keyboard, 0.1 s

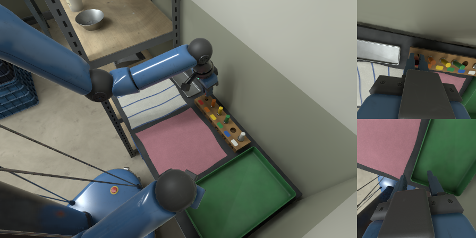R 20 607 147, 14 96 24, 87 -1 -49, 56. L 106 622 530, 21 97 13, 52 0 -86, 14. Base. Camera 695, -1 84 54, 100 1 0

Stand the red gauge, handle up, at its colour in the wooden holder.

L> x6
